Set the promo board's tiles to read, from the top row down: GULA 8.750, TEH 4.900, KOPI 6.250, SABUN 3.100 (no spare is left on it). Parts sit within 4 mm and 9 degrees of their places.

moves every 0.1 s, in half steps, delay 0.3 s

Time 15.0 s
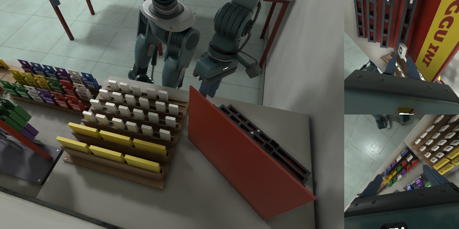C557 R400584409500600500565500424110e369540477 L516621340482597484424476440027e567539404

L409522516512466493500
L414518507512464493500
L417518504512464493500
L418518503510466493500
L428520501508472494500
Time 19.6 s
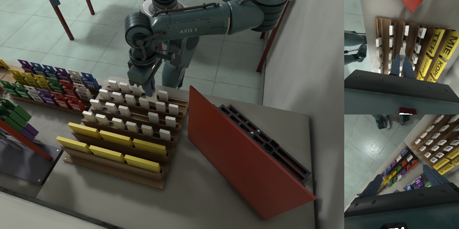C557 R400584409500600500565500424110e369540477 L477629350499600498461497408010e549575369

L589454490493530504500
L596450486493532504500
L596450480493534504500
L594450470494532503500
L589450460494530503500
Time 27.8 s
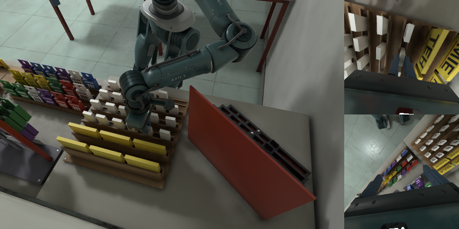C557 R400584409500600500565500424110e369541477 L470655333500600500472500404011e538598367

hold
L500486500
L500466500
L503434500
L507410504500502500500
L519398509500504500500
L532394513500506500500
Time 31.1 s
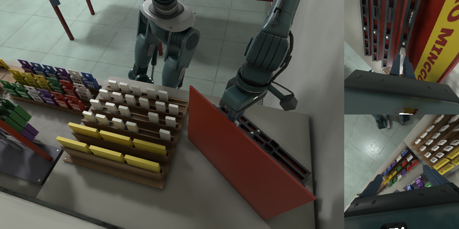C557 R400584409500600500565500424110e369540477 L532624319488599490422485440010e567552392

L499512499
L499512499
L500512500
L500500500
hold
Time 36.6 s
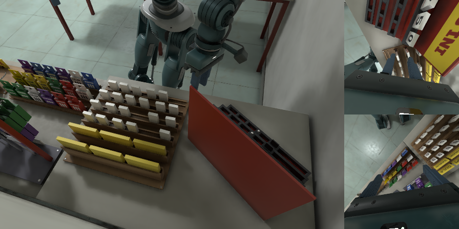C557 R400584409500600500565500424110e369540477 L509622349489599488436484425034e568541404

L400516472510468495500
L403518472508472494500
L404528470507478496500
L404538470506482497500
L410554473503490497500
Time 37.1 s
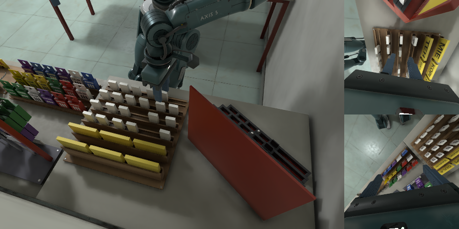C557 R400584409500600499565500424110e369540477 L483626344497600496461495408034e556560376

L421568478
L444574486e447548492
L467572491
L486554495499500501500
L496536499
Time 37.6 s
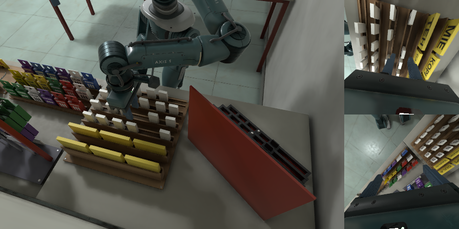C557 R400584409500600499565500424110e369540477 L460639337500600500471500404034e532595363

L500518500
hold
hold
hold
L499506501
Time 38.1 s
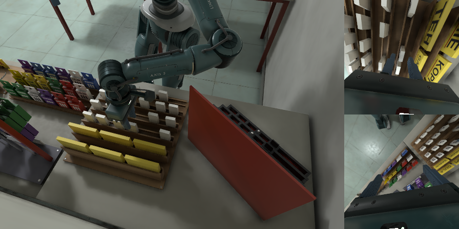C557 R400584409500600499565500424110e369540477 L457650337499600500472500404034e528600363

L499514501
L500522500
L500526500
L501522501
L499514501
hold
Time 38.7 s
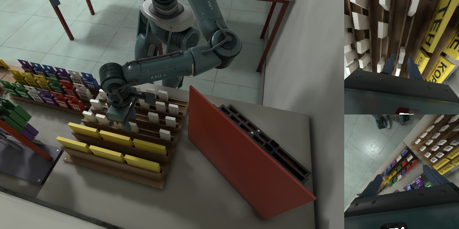C557 R400584409500600500565500424110e369540477 L457653337499600500471499404034e528600363

hold
L501500499500500500466
hold
hold
hold
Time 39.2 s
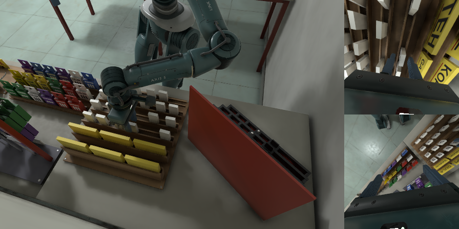C557 R400584409500600500565500424110e369540477 L457656337499600500471500404034e528601364

hold
hold
hold
hold
L500486500
L500468500
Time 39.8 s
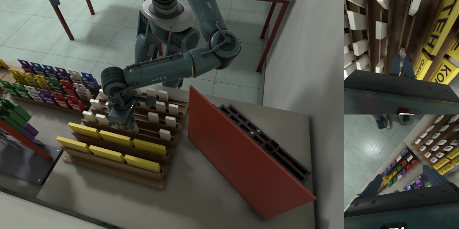C557 R400584409500600500565500424110e369540477 L457656337499600500471500404010e528601364

L501438501
L506416503
L517400505
L529396508500502500500
L544400511500508500500
L560408515499512501500
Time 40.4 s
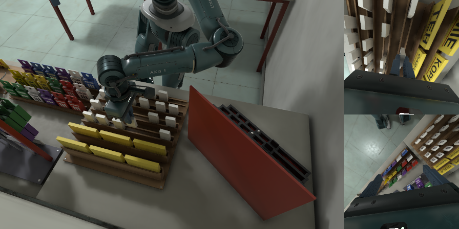C557 R400584409500600500565500424110e369540477 L458644337499600499471499404010e529598363

L577424520497516503500
L590438524496520502500
L593456527496524502500e600360569
L597468528496524504500e592356595
L603476525496526504500e579372612
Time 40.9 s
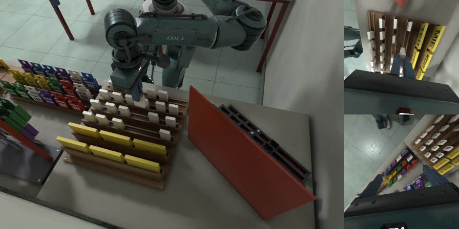C557 R400584409500600500565500424110e369540477 L471619340498600498464497407010e542582365

L608482519496526504500e563402617
L611484505494528503500e550438610
L609484489494528503500
L604486468494526503500
L597486449494524503500
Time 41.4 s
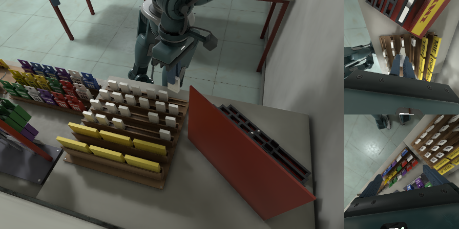C557 R400584409500600500565500424110e369540477 L497611347494600494443492418010e564549389

L587486431496522502500
L575488417496520502500
L566496409497516500500
L562508407497510500500
L557526410
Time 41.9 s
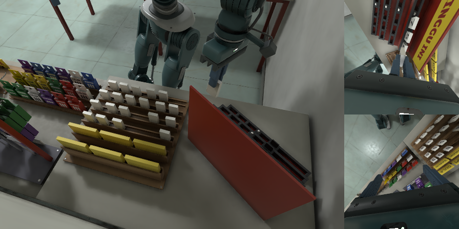C557 R400584409500600499565500424110e369540477 L523607338488599491427486433010e571546405

L550544415
L532562434
L514570459
L502558480
L497538492
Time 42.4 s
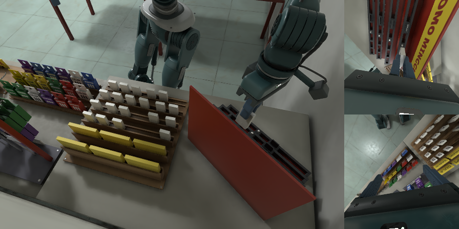C557 R400584409500600499565500424110e369540477 L539611314486599491422484439010e567554391

L497518497499502499500
hold
hold
hold
L499504499
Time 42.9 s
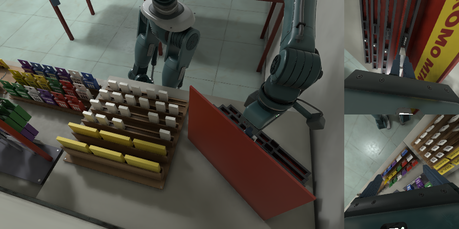C557 R400584409500600499565500424110e369540477 L541624308487599490422484440010e564558386

L498508496
L497510494
L497512497
L500512500
L500512500
L499512499
